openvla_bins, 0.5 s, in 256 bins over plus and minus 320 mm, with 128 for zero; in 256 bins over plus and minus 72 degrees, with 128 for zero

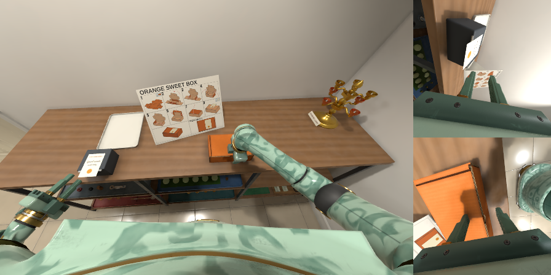R 133 85 665, -1 41 91, 6 91 -41, 60. L -513 164 530, 26 -65 71, -10 -75 -65, 30. Base. Head 2 54. Camera 659, 0 -59 -81

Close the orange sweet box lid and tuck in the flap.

128 129 129 128 128 128 139 122 130 126 129 125 133 70 128 128 128 128 128
